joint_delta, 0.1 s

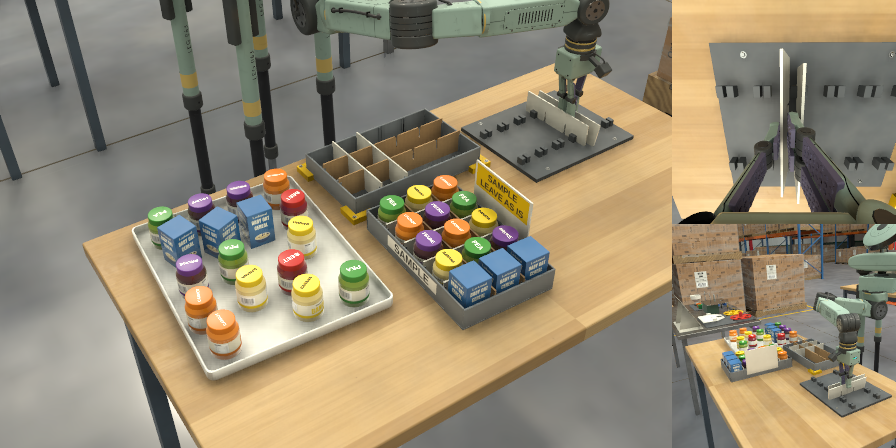R joints 22 105 -95 78 -75 88 74, 798 179 63, 1 0 -100, -32 -95 0, 8. Torso joints 604. Base. Camera 1416 -1319 1009, -52 58 -63, 77 64 -4

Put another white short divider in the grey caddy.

R501499500501499499500492 B500500500
